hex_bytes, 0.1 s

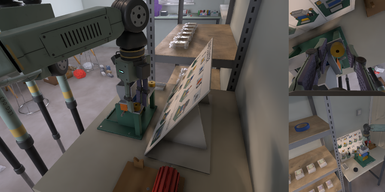R -38 292 414, -1 100 0, -69 -1 -73, 38. Base. Camera 435, -3 54 84, 100 5 0

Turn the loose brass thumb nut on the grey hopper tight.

8008008007F6806596AF9800800800
